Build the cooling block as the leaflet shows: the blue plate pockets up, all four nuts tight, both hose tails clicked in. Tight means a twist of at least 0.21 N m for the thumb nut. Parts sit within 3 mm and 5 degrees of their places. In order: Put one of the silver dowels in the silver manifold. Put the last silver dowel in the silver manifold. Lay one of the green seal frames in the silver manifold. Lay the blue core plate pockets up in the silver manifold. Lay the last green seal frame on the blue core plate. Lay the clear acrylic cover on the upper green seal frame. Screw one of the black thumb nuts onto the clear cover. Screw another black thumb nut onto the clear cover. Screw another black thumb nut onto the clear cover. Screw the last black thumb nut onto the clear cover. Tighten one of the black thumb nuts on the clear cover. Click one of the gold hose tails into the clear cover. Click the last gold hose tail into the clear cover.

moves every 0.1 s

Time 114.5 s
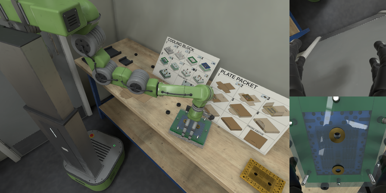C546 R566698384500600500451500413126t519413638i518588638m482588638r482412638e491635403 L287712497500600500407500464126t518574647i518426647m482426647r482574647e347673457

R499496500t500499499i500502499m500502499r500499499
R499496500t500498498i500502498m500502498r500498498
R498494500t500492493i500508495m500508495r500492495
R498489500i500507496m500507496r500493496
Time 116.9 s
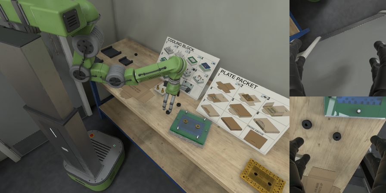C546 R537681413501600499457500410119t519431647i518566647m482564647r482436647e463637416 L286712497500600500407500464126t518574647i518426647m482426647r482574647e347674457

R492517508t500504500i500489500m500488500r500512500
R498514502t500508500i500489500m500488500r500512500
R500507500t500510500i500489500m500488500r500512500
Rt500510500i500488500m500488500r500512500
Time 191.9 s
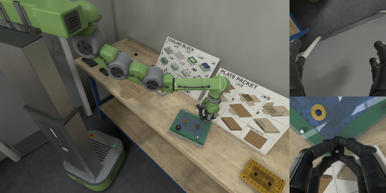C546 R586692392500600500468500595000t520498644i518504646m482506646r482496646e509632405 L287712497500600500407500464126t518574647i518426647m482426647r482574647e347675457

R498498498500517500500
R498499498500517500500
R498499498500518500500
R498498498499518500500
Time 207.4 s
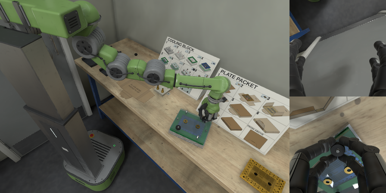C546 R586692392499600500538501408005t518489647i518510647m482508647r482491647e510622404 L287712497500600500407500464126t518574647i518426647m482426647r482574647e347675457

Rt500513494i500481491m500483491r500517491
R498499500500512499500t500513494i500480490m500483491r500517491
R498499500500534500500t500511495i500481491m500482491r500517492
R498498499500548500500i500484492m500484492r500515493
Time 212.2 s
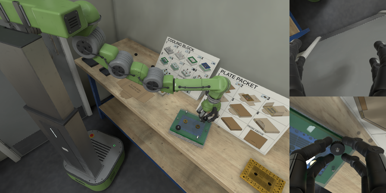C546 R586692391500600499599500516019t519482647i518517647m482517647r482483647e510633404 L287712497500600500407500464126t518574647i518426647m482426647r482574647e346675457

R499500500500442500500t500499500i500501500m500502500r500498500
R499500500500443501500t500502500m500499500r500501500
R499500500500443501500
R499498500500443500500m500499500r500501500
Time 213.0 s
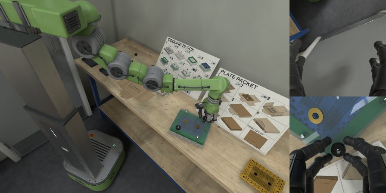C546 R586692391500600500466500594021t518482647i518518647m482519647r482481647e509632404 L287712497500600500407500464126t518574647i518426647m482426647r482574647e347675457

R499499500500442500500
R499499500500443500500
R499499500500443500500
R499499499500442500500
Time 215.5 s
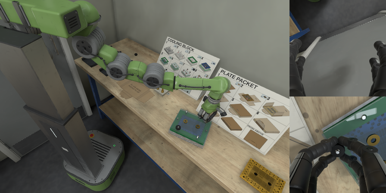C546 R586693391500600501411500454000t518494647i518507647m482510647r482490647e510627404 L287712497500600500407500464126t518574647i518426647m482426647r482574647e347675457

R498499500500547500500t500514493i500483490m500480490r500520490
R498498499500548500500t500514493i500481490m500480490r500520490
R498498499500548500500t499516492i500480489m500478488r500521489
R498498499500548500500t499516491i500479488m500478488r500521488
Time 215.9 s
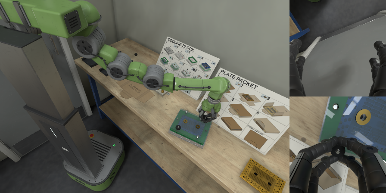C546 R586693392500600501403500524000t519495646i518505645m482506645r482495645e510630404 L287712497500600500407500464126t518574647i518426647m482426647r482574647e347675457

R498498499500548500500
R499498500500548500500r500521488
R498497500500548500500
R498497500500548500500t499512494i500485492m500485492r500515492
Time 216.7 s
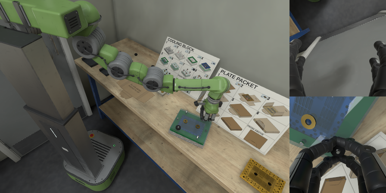C546 R586693391500600500501500600000t519496646i518502644m482505645r482499644e509632404 L287712497500600500407500464126t518574647i518426647m482426647r482574647e346675457

Rt499514492i500485491m500481490r500514491
Rt499516492i500483490m500479489r500516490
Rt499517491i500482489m500478488r500518489
R498498500500508499500
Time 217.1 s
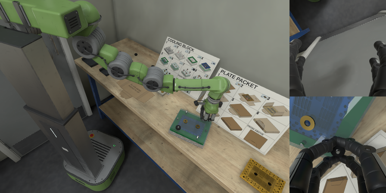C546 R586693391500600500503500600000t519496646i518502644m482505645r482499644e510632404 L287712497500600500407500464126t518574647i518426647m482426647r482574647e347675457

R498498500500530500500
R498498500500539500500i500481489
R498498500500524500500m500477487
hold
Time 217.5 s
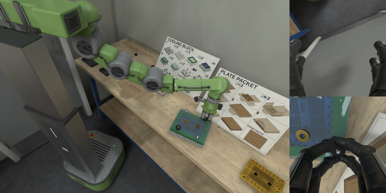C546 R586693391500600500542500591000t519495647i518501644m482507646r482500644e510633404 L287712497500600500407500464126t518574647i518426647m482426647r482574647e347675457

hold
R499499500500524499500
R499499500500543499500
R499499500500531500500r500516490
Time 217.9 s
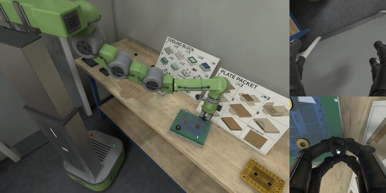C546 R586693391500600499568500573000t518493647i518501644m482509647r482502643e510633404 L287712497500600500407500464126t518574647i518426647m482426647r482574647e347675457

R499499501500512500500
Rm500472485
hold
R499499501500504499500
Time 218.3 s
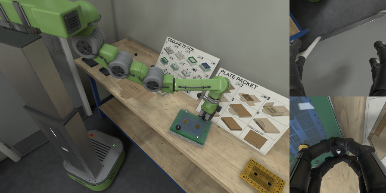C546 R586693391499600499575501566000t518492648i518500644m482511647r482503643e510633404 L287712497500600500407500464126t518574647i518426647m482426647r482574647e347675457

R499499501500517499500
R500499501500528499500
R500500501500522499500i500484490
hold
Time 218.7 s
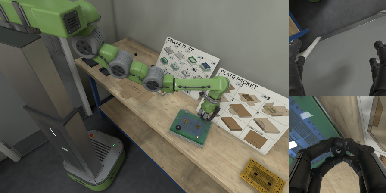C546 R585693391499600499590501544000t517491648i518499644m482512648r482503643e510632404 L287712497500600500407500464126t518574647i518426647m482426647r482574647e347675457

hold
hold
R500500500500482499500
R500500500500462499500
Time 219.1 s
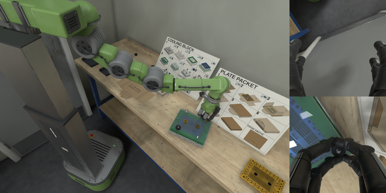C546 R586693391499600499584501554000t518491648i518500644m482511648r482502643e510633404 L287712497500600500407500464126t518574647i518426647m482426647r482574647e347675457

R499500500500455499500
R499499500500454500500
R499499500500453500500i500481489m500477487
R498499500500456500500
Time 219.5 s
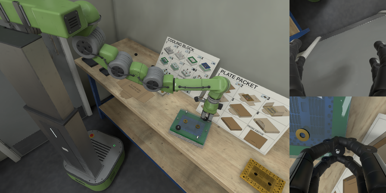C546 R586693392500600500530500595000t519499645i518506646m482502645r482495646e510632405 L287712497500600500407500464126t518574647i518426647m482426647r482574647e347675457

R498499500500472500500r500523487
Rm500482489r500525486
Ri500475486
Ri500474486
Ri500474486m500483489r500526486
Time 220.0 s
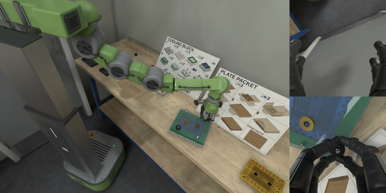C546 R586693392500600500506500600000t520499645i518509647m482501644r482491647e510632405 L287712497500600500407500464126t518574647i518426647m482426647r482574647e347675457

Rt499506496i500482491m500491494r500518491
R498498500t499492500i500498497m500507500r500502497
Rt499482501i500510500m500518502r500490499
R498497500t499483501i500511500m500519502r500489499
Rt499485501i500512501m500520503r500491501
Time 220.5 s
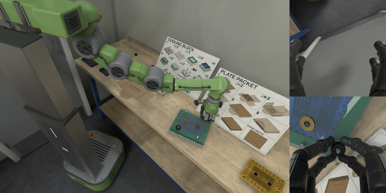C546 R586692391500600500506500600014t519485646i518515646m482512645r482485646e510632404 L287712497500600500407500464126t518574647i518426647m482426647r482574647e347675457

R498495500t499494501i500506501r500495501
R499488500t499499501m500503501
R499478500t500501500i500499500m500499500
R499468499500498499500i500499500
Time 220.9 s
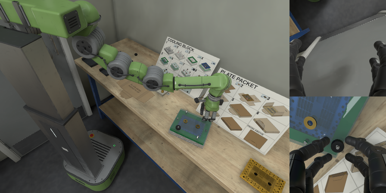C546 R586687392500600500506500600026t518479647i518521647m482522647r482481647e510631405 L287712497500600500407500464126t518574647i518426647m482426647r482574647e347675457

R499459500500496498500
R496452503499492496500m500499500
R492451507499488494500
R482462520498486494500
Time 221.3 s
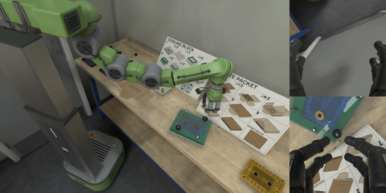C546 R585668393507600499494501600025t519480646i518520647m482520646r482481647e507629405 L287712497500600500407500464126t518574647i518426647m482426647r482574647e347675457

R473475532498485494500
R468486539498485494500e465513519
R467493541499485494500e462510519 Le501498499
R466497541499485495500e461510518
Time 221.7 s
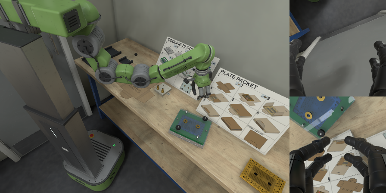C546 R572660409519598499473507596025t519480646i518520647m482520646r482481647e492635413 L287712497500600500407500464126t518574647i518426647m482426647r482574647e347674457

R466499541499485496500e463510516 Le500500500
R467500541499486497500e466510515
R467501541499485498500e469507513 Le500501500
R468500541500485500500e470500511 Le500502500
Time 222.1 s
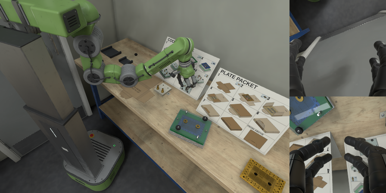C546 R558660427525597501453511587025t519480646i518520647m482520646r482481647e477639420 L287712497500600500407500464126t518574647i518426647m482426647r482574647e347674457

R468500541500485501500e473499510
R468500542500485501500e476501509
R470500543500485501500e480501509
R472501544500485501500e484501509
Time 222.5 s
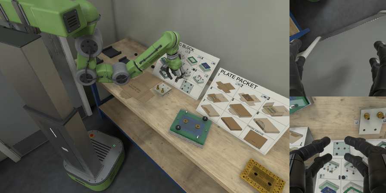C546 R544660445524597506434512575025t519480646i518520647m482520646r482481647e466640424 L287712497500600500407500464126t518574647i518426647m482426647r482574647e347674457

R474501545500485501500e488501509
R477500546500485501500e492500510
R479500547501485501500e495499511
R481500548501485501500
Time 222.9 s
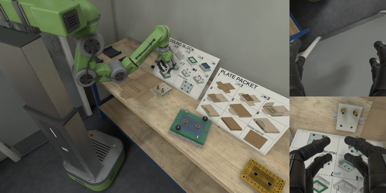C546 R534660466522597511419512558025t519480646i518520647m482520646r482481647e462640429 L287712497500600500407500464126t518574647i518426647m482426647r482574647e347674457

R483500549500485500500
R486500549500485500500
R487499549501486500500
R488499550501486500500
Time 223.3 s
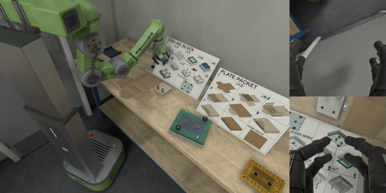C546 R527660488519597515408512539025t519480646i518520647m482520646r482481647e464638437 L287712497500600500407500464126t518574647i518426647m482426647r482574647e347674457

R488500550500485500500
R488500550498485501500
R488499549497485503500
R489500550496485503500
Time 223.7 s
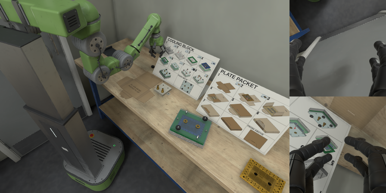C546 R521661511513598514402510516025t519480646i518520647m482520646r482481647e468634450 L287712497500600500407500464126t518574647i518426647m482426647r482574647e347674457

R489503550496486503500
R489508548496486503500
R490514545495485503500
R493525531495486503500
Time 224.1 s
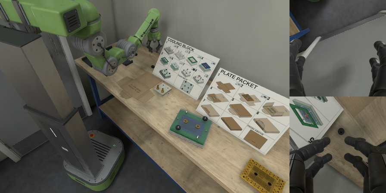C546 R516665532505600507400506494025t519480646i518520647m482520646r482481647e472626467 L287712497500600500407500464126t518574647i518426647m482426647r482574647e347674457

R497535516496487503500
R499536505497489503500
R501531500498492502500
R501522498499495501500
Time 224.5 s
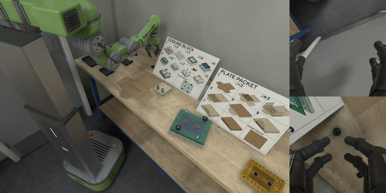C546 R515679537500600500403500477025t519480646i518520647m482520646r482481647e474628472 L287712497500600500407500464126t518574647i518426647m482426647r482574647e347674457

R500515498500497500500
R500510499
R500508499
R500504499
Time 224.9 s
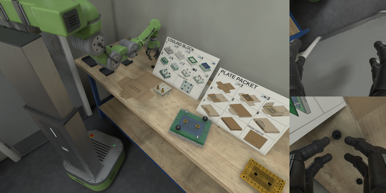C546 R515685537500600500403500474025t519480646i518520647m482520646r482481647e474630472 L286712497500600500407500464126t518574647i518426647m482426647r482574647e347674457

hold
hold
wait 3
R501500498
hold
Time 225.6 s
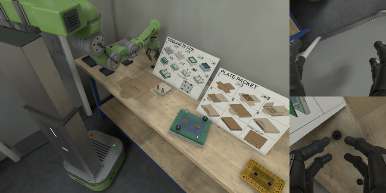C546 R515686537500600500403500474025t519480646i518520647m482520646r482481647e474630471 L286712497500600500407500464126t518574647i518426647m482426647r482574647e347674457

hold
hold
R500516499
R501532499
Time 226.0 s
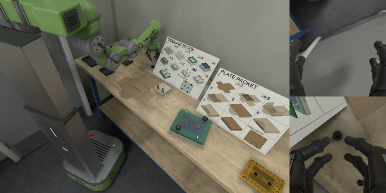C546 R515688536500600500403500474025t519480646i518520647m482520646r482481647e474632471 L286712497500600500407500464126t518574647i518426647m482426647r482574647e347674457

R501535499500501500500
R501530500
R500525499
R499518499
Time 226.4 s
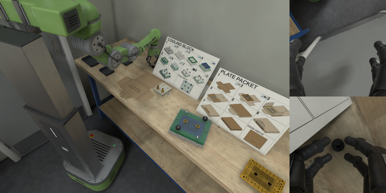C546 R516702537500600500403499475025t519480646i518520647m482520646r482481647e474636472 L287712497500600500407500464126t518574647i518426647m482426647r482574647e347674457

R499512498
R500506499
R500503499
hold
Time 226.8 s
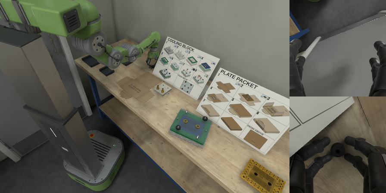C546 R516706537500600500403500475025t519480646i518520647m482520646r482481647e474637472 L286712497500600500407500464126t518574647i518426647m482426647r482574647e347674457

R500499499
hold
Rt500502500i500497500m500498500r500503500
Rt500505500i500495500m500495500r500505500
Ri500495500r500505500
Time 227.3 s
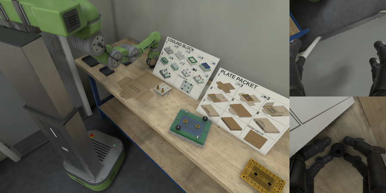C546 R516706537500600500403500475019t519483646i518517647m482518647r482483647e474637472 L286712497500600500407500464126t518574647i518426647m482426647r482574647e347674457

Rt500505500i500494500m500495500r500505500
Rt500505500i500494500m500495500r500505500
Rt500505500i500494500m500495500r500505500
Rt500505500i500494500m500495500r500505500
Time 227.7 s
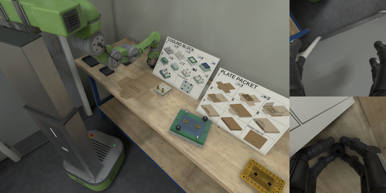C546 R516706537500600500403500475006t519489646i518511647m482513647r482488647e474637472 L287712497500600500407500464126t518574647i518426647m482426647r482574647e347674457

Rt500505500i500494500m500498500r500506500
Rt500505500i500494500m500501500r500500499
Rt500505500r500499499
Rt500502499i500495498m500495499r500505498
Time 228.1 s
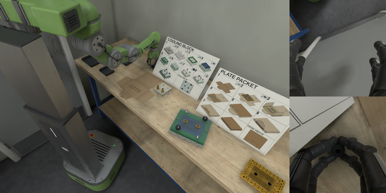C546 R516706537500600500403500475000t519493647i518507648m482512647r482489647e474637472 L286712497500600500407500464126t518574647i518426647m482426647r482574647e347674457

Rt500505497i500490495m500489496r500512496
Rt500505496i500488493m500487495r500514495
Rt500507496i500488494
Rt500506497m500490496r500511496
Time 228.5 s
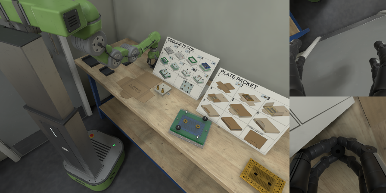C546 R516706537500600500403500475000t519493646i518506646m482508646r482493646e474637472 L287712497500600500407500464126t518574647i518426647m482426647r482574647e347674457

hold
hold
R500495499r500511495
R500491499
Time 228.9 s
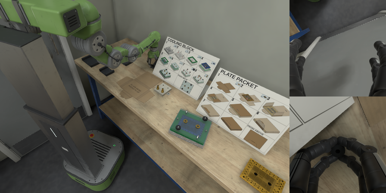C546 R516705537500600500403500475000t519493646i518506646m482507646r482493646e474637472 L287712497500600500407500464126t518574647i518426647m482426647r482574647e347674457

R500486499
R499482498
R499479498
R499478499t500507498r500512495
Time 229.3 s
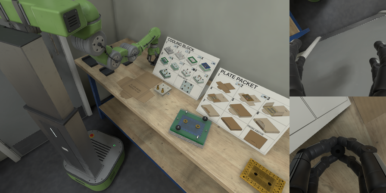C546 R516697536500600500403500475000t519493646i518506646m482507646r482493646e474635471 L287712497500600500407500464126t518574647i518426647m482426647r482574647e347674457

R500486499t500507497i500488494m500490495r500512494
R500495499
hold
Rr500512495
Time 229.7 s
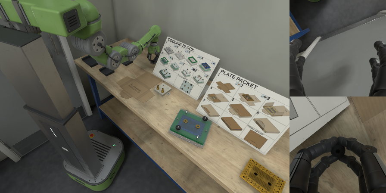C546 R516695537500600500403500475000t519494646i518506646m482507645r482494646e474634471 L287712497500600500407500464126t518574647i518426647m482426647r482574647e347674457

R499497499t499506498i500489495m500492497r500510496
R499484499501498499500
R500469498503496498500
R500456496505494497500t500506497i500488495m500490496r500511495
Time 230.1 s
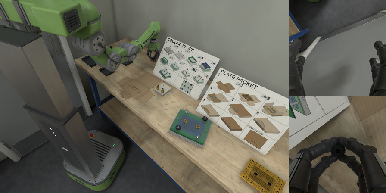C546 R516686536502600503404503471000t519494646i518506647m482508646r482493646e473633470 L287712497500600500407500464126t518574647i518426647m482426647r482574647e347674457

R500450493505493496500t500507496i500487494m500489495r500513494
R503449486504492496500t500508496i500485493m500487494r500514493
R506453477504492496500t500509496i500485492r500515493
R509461467504493495500
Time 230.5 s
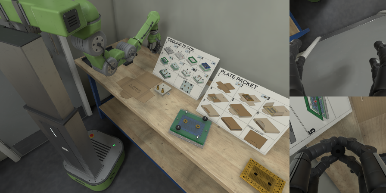C546 R518665529508599512409513461000t519494646i518506647m482507646r482494646e471630464 L286712497500600500407500464126t518574647i518426647m482426647r482574647e347674457

R511470458503493495500m500487494
R513480451502493495500
R514489448501493495500i500484493
R514496447499493495500
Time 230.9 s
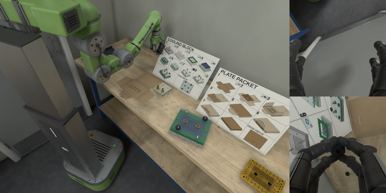C546 R523657509515597517415522452000t519494646i518506647m482507646r482494646e468632450 L287712497500600500407500464126t518574647i518426647m482426647r482574647e347674457

R514499447497493495500
R515500447496493496500i500484492
R515500447496493497500
R514501446495493497500e496507479
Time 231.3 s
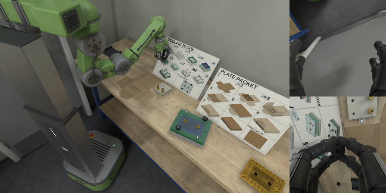C546 R530657486519597515422525442000t519494646i518506647m482507646r482494646e465634437 L287712497500600500407500464126t518574647i518426647m482426647r482574647e347674457

R514501446495493497500e498508482
R515500447495493498500e498504483
R514500447495493498500e499502484
R514500447494493498500e499502485
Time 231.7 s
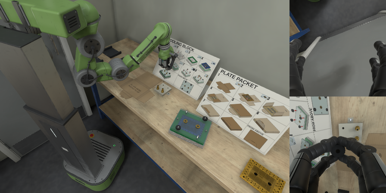C546 R536657463522597511430523433000t519494646i518506647m482507646r482494646e463637429 L287712497500600500407500464126t518574647i518426647m482426647r482574647e347675457

R514500447494494498500e501502486
R514500447494494498500e502501487
R514500447494493498500e503499487
R514500448494493499500e505500488
